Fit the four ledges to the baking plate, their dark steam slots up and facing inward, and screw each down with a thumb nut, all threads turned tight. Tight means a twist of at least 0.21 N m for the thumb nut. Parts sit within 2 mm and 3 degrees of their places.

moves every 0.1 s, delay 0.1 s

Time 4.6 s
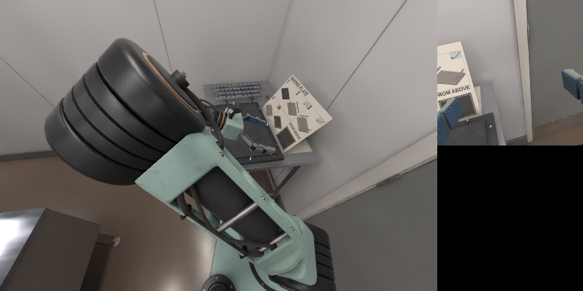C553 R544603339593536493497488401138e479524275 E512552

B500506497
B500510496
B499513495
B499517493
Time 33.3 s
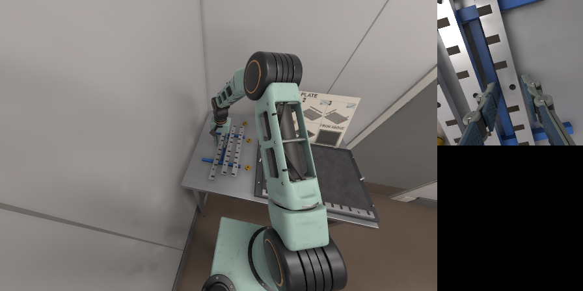C553 R500670385500600500402500521026e525541325 E512552

hold
hold
R500494500
R500483500
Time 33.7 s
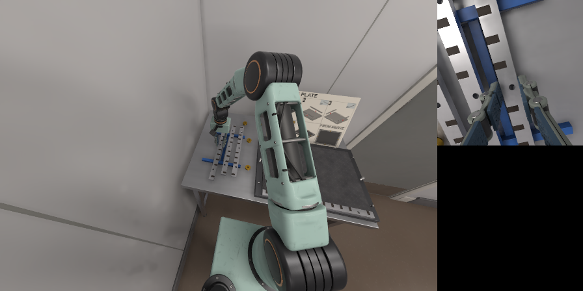C553 R500670385500600500402500521026e525540324 E512552

R501467499500501500500
R503453497501504501500
R509452491501508500500
R517467484500513500500
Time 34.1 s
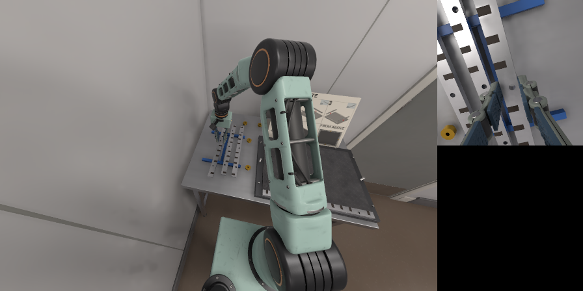C553 R502654383500600501404500528026e527531317 E512552

R522485480499517500500
R524494479499518500500
R525495481500518500500
R527495481500517500500
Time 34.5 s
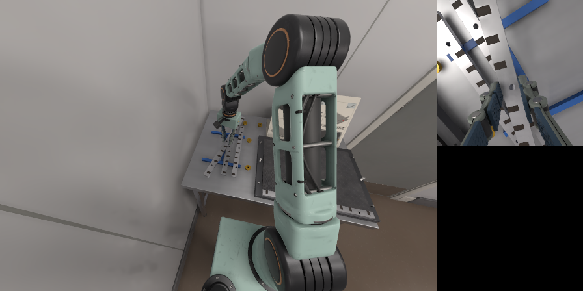C553 R512652374500600500415500552026e530523310 E512552

R531495484499518500500
R533496486499518500500
R536496489499518500500
R541496492500517499500
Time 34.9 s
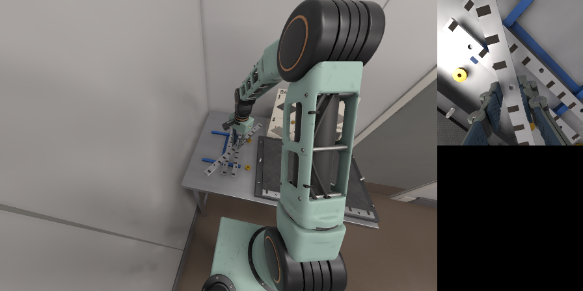C553 R526651368500600500433500574026e534520306 E512552

R545496497500517499500
R549496502500517499500e520501500
R552496505500517500500e523503503
R553496508501516500500
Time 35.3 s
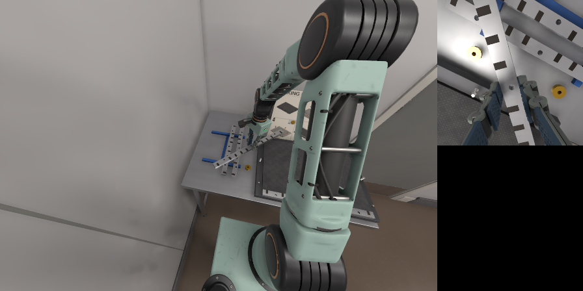C553 R547651369500600499454501589026e542520306 E512552

R553496511501515499500
R551496512501514499500
R551496513501513499500
R552495514501513499500
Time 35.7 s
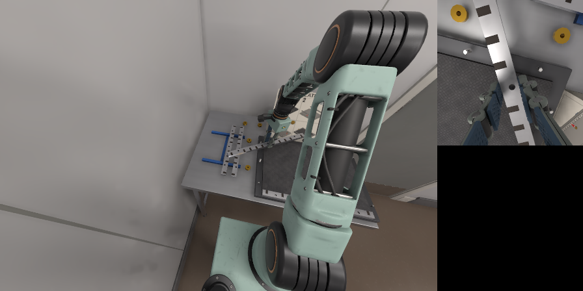C553 R570652374499600500476500597026e551525310 E512552

R552495515500513499500
R552496516500513499500
R551497516501512498500
R550496515501511498500
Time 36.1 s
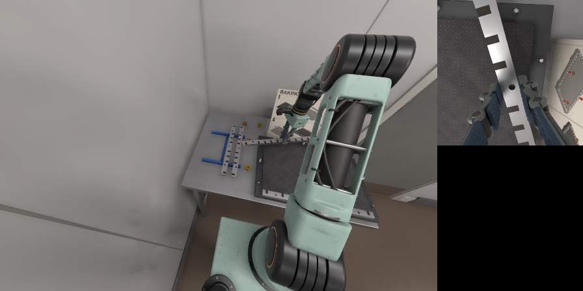C553 R590652380499600499493501600026e558531314 E512552

R551495516501511499500
R552496517501511499500
R550497516501510498500
R546497516502509498500
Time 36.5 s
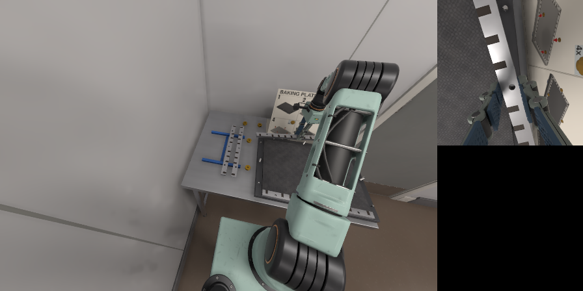C553 R614652387499600498512502599026e571546320 E512552

R538496514502508499500
R528496510501506499500
R516496506
R507495503501501498500
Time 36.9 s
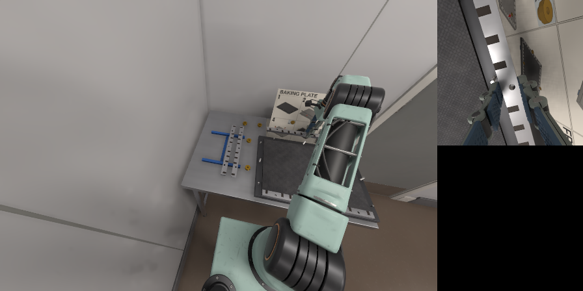C553 R627653391499600499521501598026e577557323 E512552

R502494501
hold
hold
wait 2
R500494499500500501500
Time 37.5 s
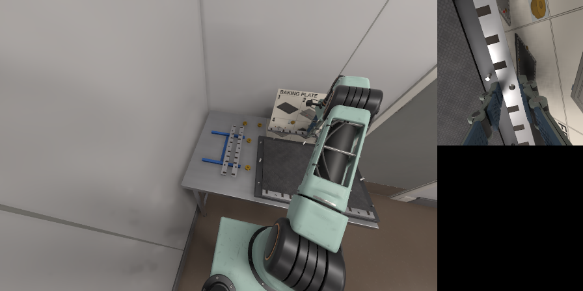C553 R628653392501600500521500598026e578558323 E512552

hold
hold
R499495499
hold
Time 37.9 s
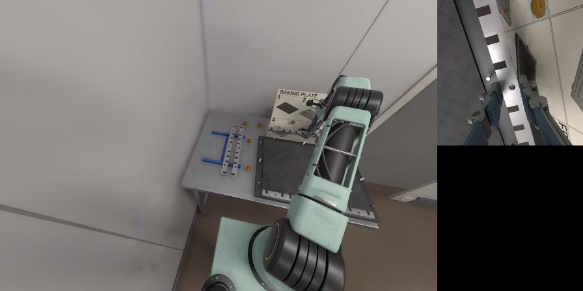C553 R628653391500600500521500598026e578559323 E512552

hold
R496495493
R493496487
R490496482
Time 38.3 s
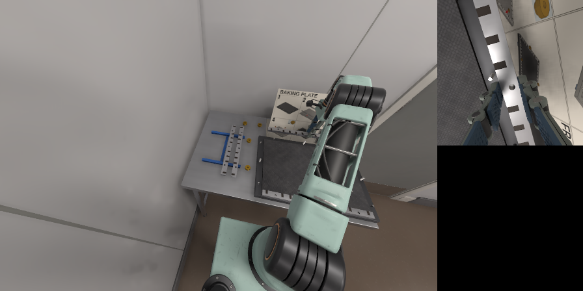C553 R626653389500600500521500598026e577554322 E512552

R491496482
R492499486500501501500
R495500491
R497502495
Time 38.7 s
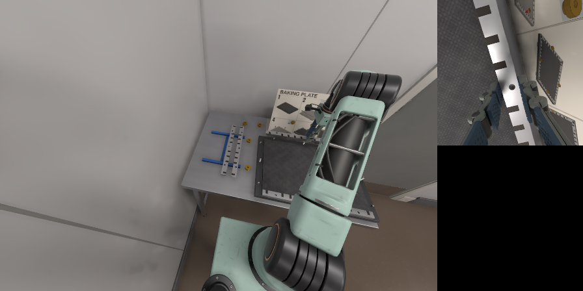C553 R624654384500600501522500598026e575548319 E512552

R499503498
R500504499
R500505500
R500505499
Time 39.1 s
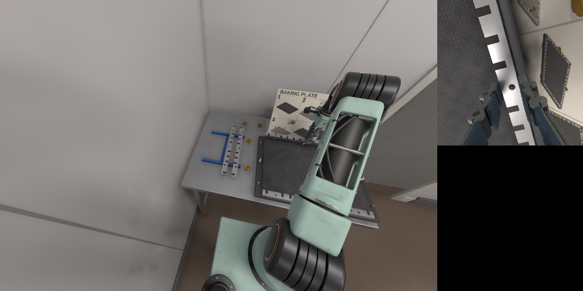C553 R623658383499600500522500598026e575549320 E512552

R499505500
R499506499
R499506500
R500502499
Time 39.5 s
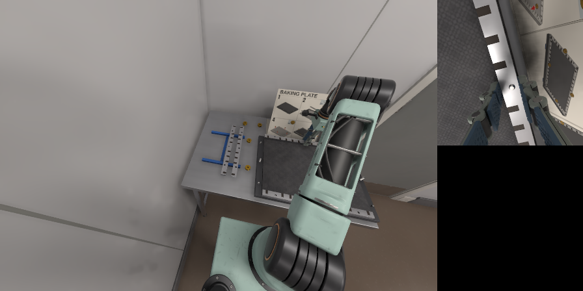C553 R623662383499600500522500598026e576551321 E512552

hold
hold
R500500499500500500516
hold
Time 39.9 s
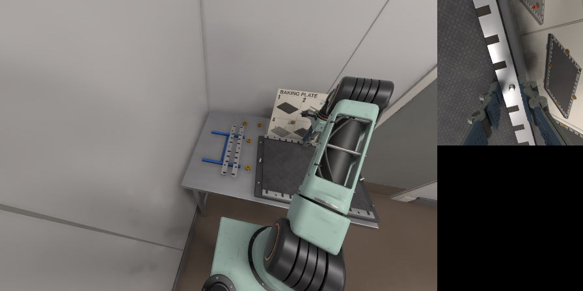C553 R623663383499600500522500598026e576552321 E512552

hold
hold
R499501500
hold
R499493500
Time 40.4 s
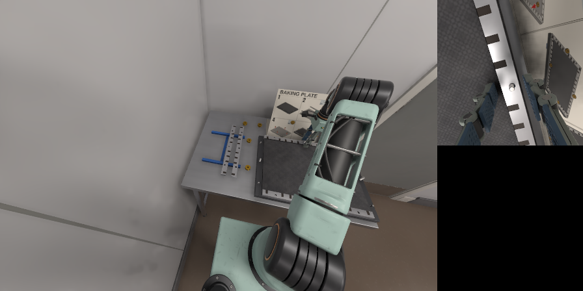C553 R623663383499600500522500598042e576552321 E512552

R500481500
R490473499501495499500
R472472498503488498500
R458477498508483495500
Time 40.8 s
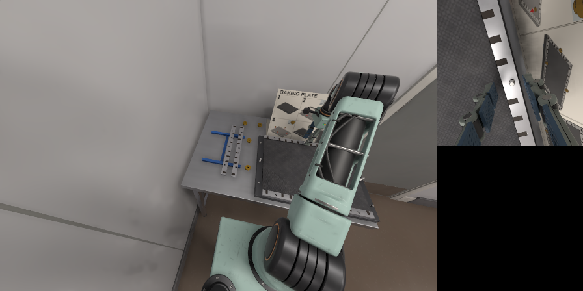C553 R620654383500600502517498599042e571542318 E512552

R451485497514481491500
R448491495518480488500
R448492494520480486500
R447492494522480485500
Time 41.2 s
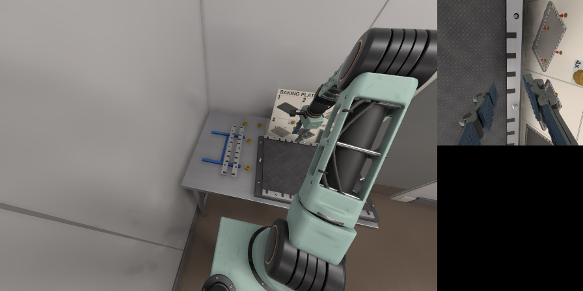C553 R599648382512596525487476596042e558521304 E512552

R443493494523478485500
R441494494520478487500
R439496496512477489500
R439499499502477492500
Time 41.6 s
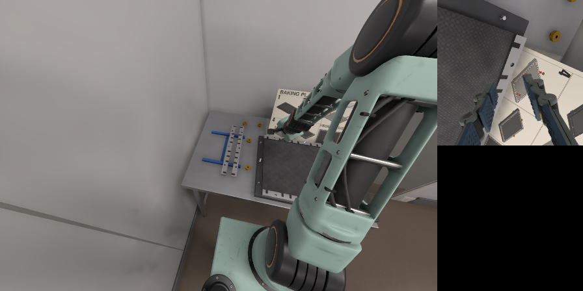C553 R575645379518580558451456575042e548513296 E512552

R438503501490476495500
R441506503480476497500
R444507504474477498500
R448508504471479498500e490514522
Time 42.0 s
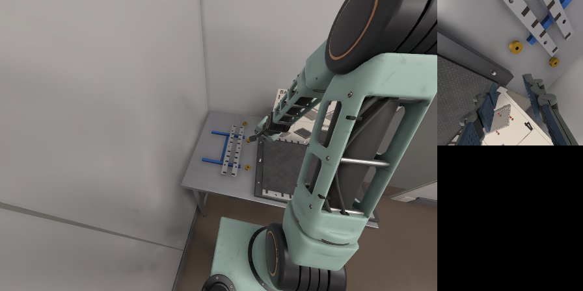C553 R551646380506586551426469560042e541513296 E512552

R448509505471479497500e493522531
R449510504474479497500e490529537
R449515503480479498500e485530535
R455519501487482499500
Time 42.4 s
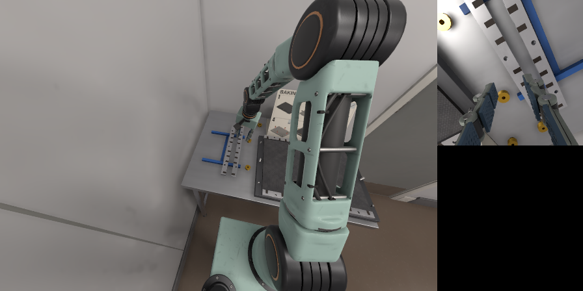C553 R525650382500600509407497537042e534525312 E512552

R471520500494488499500
R485516500498494500500
R494510500500497501500
R497504500
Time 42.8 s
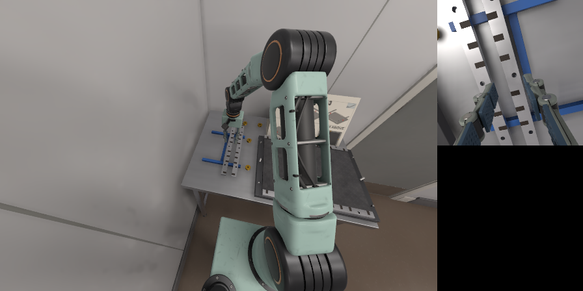C553 R514658382501600499403501522042e530531318 E512552

hold
R500500500
hold
hold
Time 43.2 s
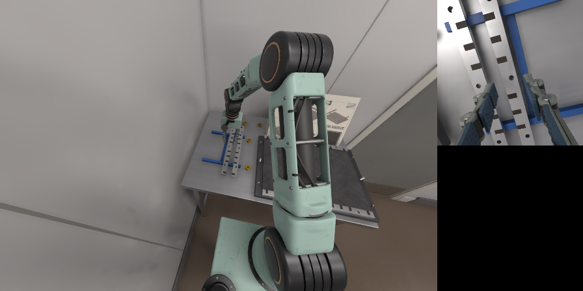C553 R514659382500600500402500522042e530531318 E512552

hold
hold
hold
R500501501
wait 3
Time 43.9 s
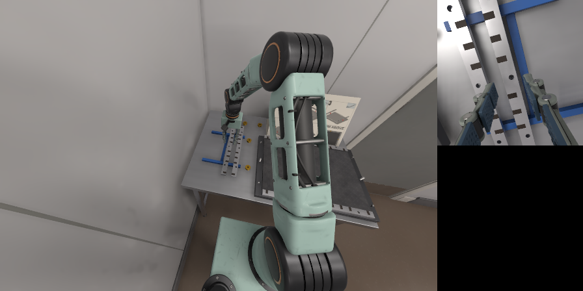C553 R514659382500600500402500522042e530531318 E512552

R500508499
R501516499
R501520499
R500519500
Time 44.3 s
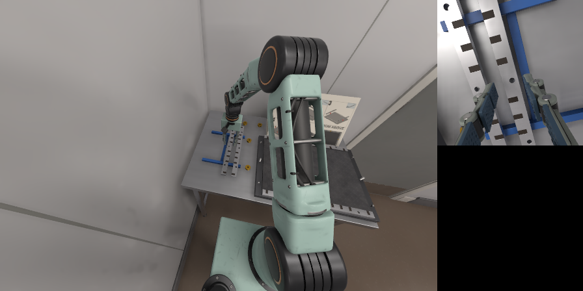C553 R514664382500600500402500522042e530534320 E512552

R500515500
R500511500
R500506500
hold
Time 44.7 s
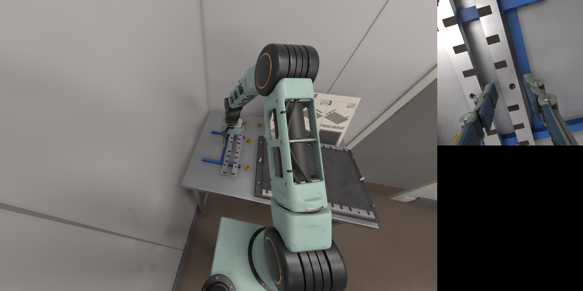C553 R514669382500600500402500522042e529536322 E512552

hold
R500499500500500500460
R500500500500500500460
R500500500500500500460
hold
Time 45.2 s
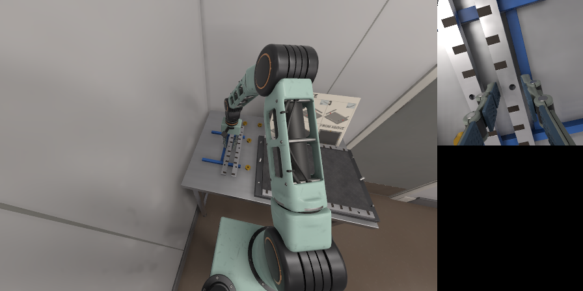C553 R514669382500600500402500522025e529537323 E512552

hold
hold
R500498500
R500489500
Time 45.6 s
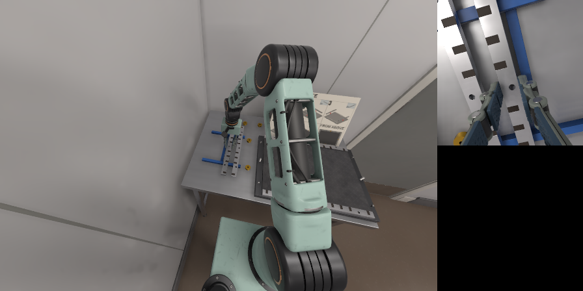C553 R514669382500600500402500522026e529537322 E512552

R501477500
R503461499
R509451494
R522460484
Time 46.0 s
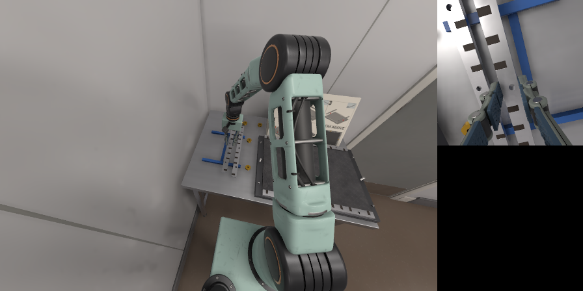C553 R516656381500600500402500522026e531529316 E512552

R536477476
R543492471
R544496470
R541498470
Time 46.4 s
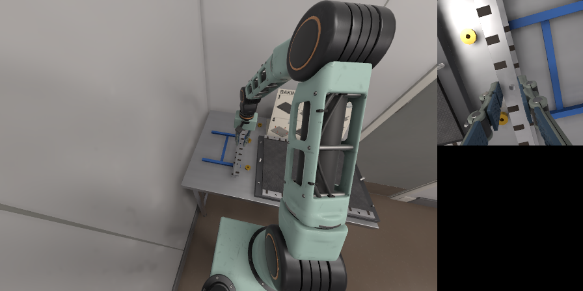C553 R532651369500600501402500521026e539520306 E512552

R537499474
R528499481
R519498487
R509497494
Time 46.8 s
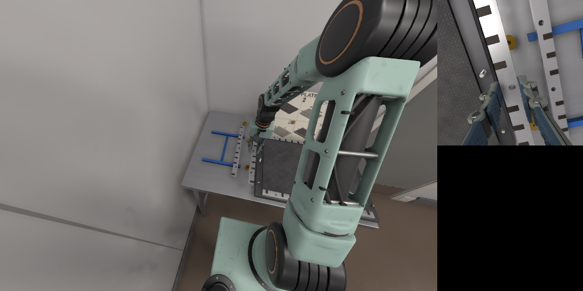C553 R544652361500600500402500522026e544517302 E512552

R503497497
R501497499
hold
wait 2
R506497496
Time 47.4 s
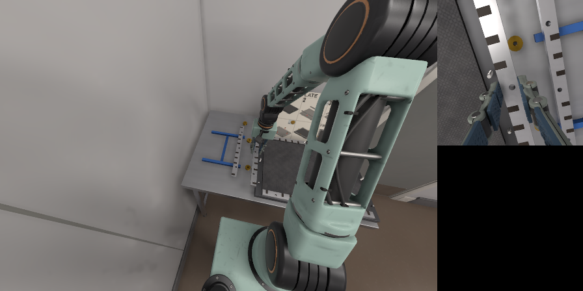C553 R546652360500600500402500522026e545517301 E512552

R512497492
R515498489
R514499489
R512500491
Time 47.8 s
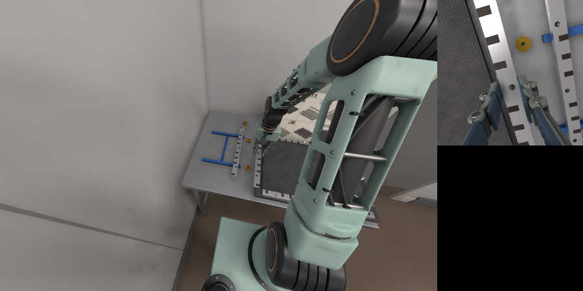C553 R551653356500600500402500522026e548516299 E512552

R508501494499500500500
R504503497
R501505499
R500505499
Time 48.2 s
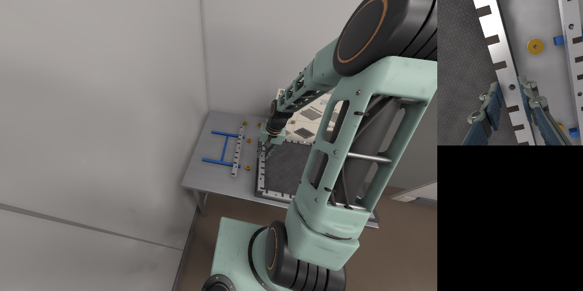C553 R554655354500600499402500522026e549517300 E512552

R500506499
R500506500
R500507500
R500507500
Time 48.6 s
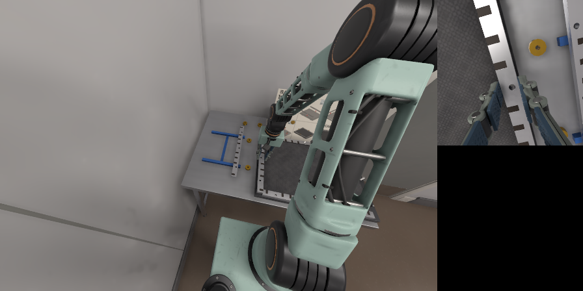C553 R554659354500600499402500522026e549519303 E512552

R500507500
R500503500
hold
hold
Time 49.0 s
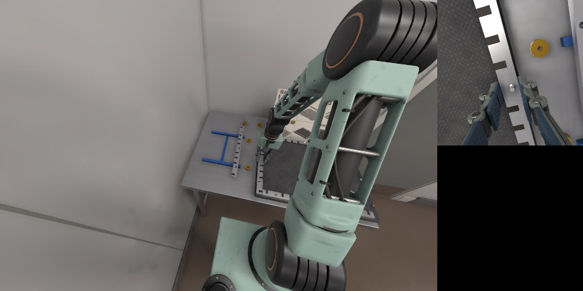C553 R554663354500600499402500522026e550520305 E512552

R500500500501500500516
hold
hold
hold
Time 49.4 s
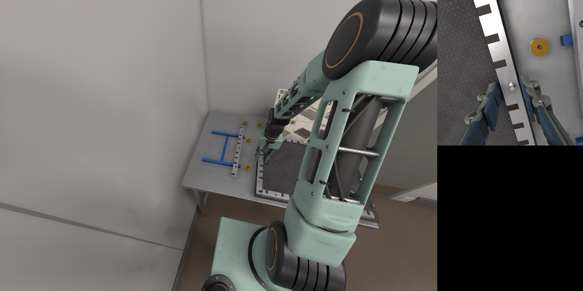C553 R554663355500600500402500522042e550520305 E512552

R499494499
R499481499
R493471505503500496500
R483470513510500490500
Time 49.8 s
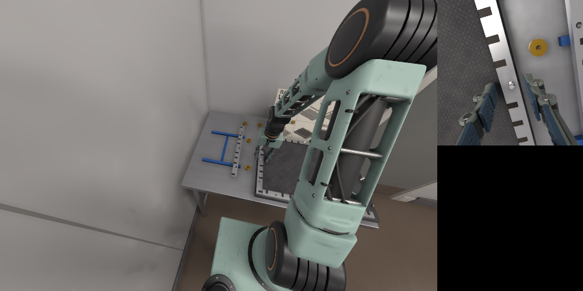C553 R554657355501600501402501522042e547516300 E512552

R473476520518500491500
R469484522525499499500
R474492521519498507500
R481498519505498512500
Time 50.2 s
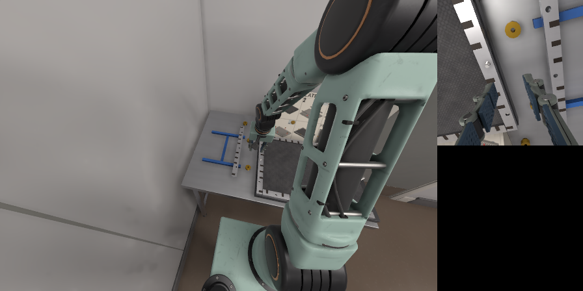C553 R543648363507596528402501522042e537510292 E512552

R485503519494499514500
R485505519490498514500
R480511521485498505500
R475519525480499494500
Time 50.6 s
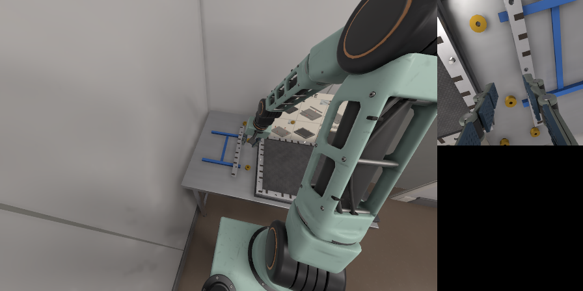C553 R536649370491597523403486520042e548514297 E512552

R476523522483500490500
R486520514492501493500
R495512505498500497500
R498505502
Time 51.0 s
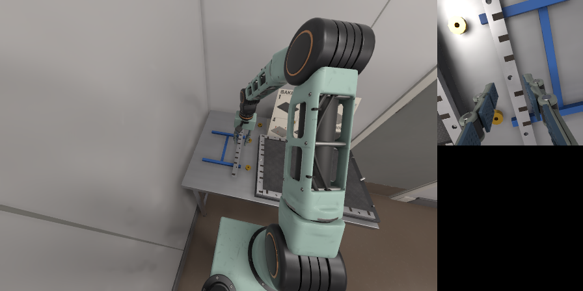C553 R528658379500600500402500522042e538528316 E512552

R498502502
hold
hold
R501508499
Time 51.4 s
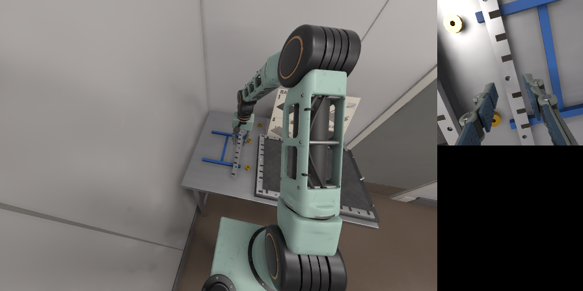C553 R527659379500600500402500521042e538529316 E512552

R501516499
R501520500
R500519500
R500515500
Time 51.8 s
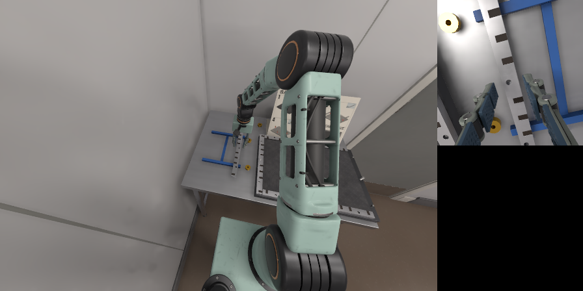C553 R527664379500600500402500521042e538532319 E512552

R500511500
R500505500
hold
R500500500
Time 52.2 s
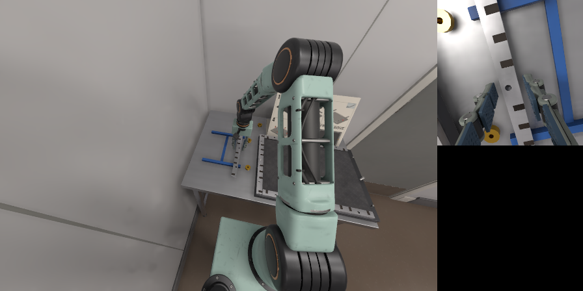C553 R527669379500600500402500521042e538534321 E512552

hold
R500500500500500500460
R500500500500500500460
R500500500500500500460
hold
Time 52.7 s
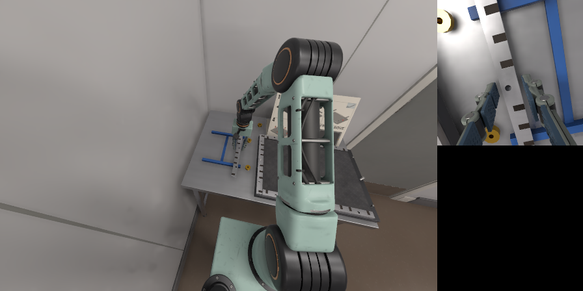C553 R527669379500600500402500521027e537534321 E512552

hold
hold
R500498500
R500489500
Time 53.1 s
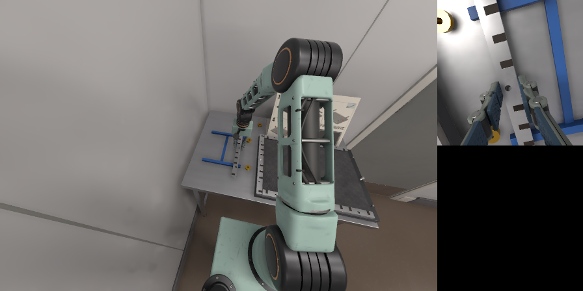C553 R527669379500600500402500521026e538534321 E512552

R501476499
R504460498
R511450494
R524462485
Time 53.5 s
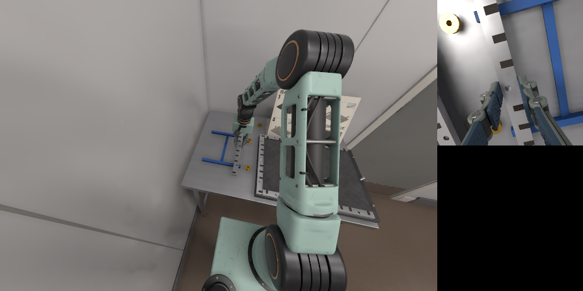C553 R529659378500600500402500521026e539526313 E512552

R538479475
R546492470
R547495473
R548497475
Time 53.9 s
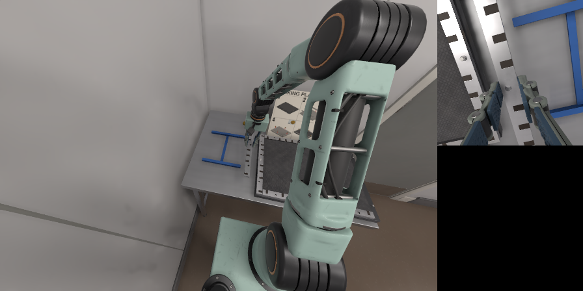C553 R542651369500600501402500521026e545520306 E512552

R549497477499501500500
R551497478
R550497481
R551496483
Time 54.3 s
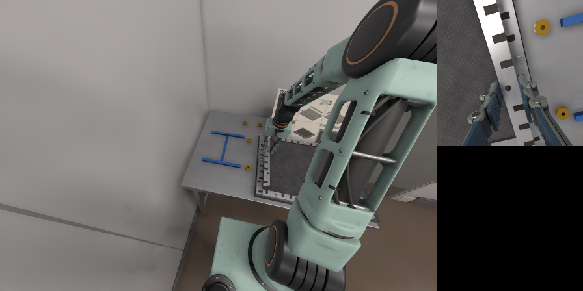C553 R564651359500600500402500521026e554517299 E512552

R551496485
R552497486
R553497487
R553497488
